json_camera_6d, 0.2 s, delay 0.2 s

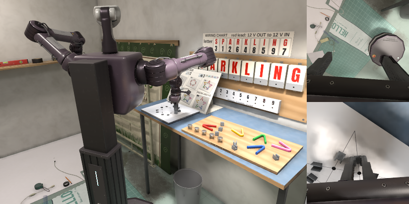R 156 65 1412, 5 94 34, -32 34 -89, 15. L -513 -172 1465, 5 94 33, 91 9 -40, 110. Base. Camera 571, -5 -94 -33
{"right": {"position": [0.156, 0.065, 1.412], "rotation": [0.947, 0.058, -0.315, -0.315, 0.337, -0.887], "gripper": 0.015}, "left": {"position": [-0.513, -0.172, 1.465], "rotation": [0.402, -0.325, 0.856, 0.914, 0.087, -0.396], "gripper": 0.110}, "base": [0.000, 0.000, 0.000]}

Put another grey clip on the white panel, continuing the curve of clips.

{"right": {"position": [0.157, 0.066, 1.412], "rotation": [0.947, 0.056, -0.316, -0.316, 0.336, -0.888], "gripper": 0.030}, "left": {"position": [-0.513, -0.172, 1.465], "rotation": [0.402, -0.324, 0.857, 0.914, 0.088, -0.396], "gripper": 0.110}, "base": [0.000, 0.000, 0.000]}
